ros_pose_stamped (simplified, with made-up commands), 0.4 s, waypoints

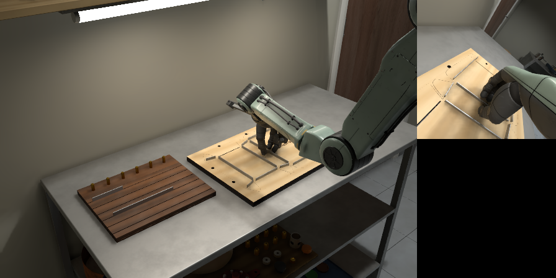R 608 -101 37, 0 0 -100, 12 -99 0, 20, tips 19 34 148, 31 73 150, 8 73 150, -13 49 77. Camera -299 771 798, 71 -49 -50, -57 -82 -1
pose: {position: {x: 0.6084, y: -0.1012, z: 0.0375}, orientation: {x: -0.998, y: -0.062, z: -0.002, w: 0.001}}
gripper: {position: 0.0202}
thumb: {thumb_x: 0.0193, thumb_y: 0.0335, thumb_z: 0.1480}
index: {index_x: 0.0309, index_y: 0.0726, index_z: 0.1496}
middle: {middle_x: 0.0083, middle_y: 0.0730, middle_z: 0.1497}
ring: {ring_x: -0.0134, ring_y: 0.0487, ring_z: 0.0773}

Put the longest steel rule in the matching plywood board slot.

pose: {position: {x: 0.6082, y: -0.0891, z: 0.0636}, orientation: {x: -0.998, y: -0.062, z: -0.001, w: 0.001}}
gripper: {position: 0.0024}
thumb: {thumb_x: 0.0206, thumb_y: 0.0477, thumb_z: 0.1459}
index: {index_x: 0.0297, index_y: 0.0677, index_z: 0.1484}
middle: {middle_x: 0.0073, middle_y: 0.0679, middle_z: 0.1476}
ring: {ring_x: -0.0133, ring_y: 0.0487, ring_z: 0.0755}
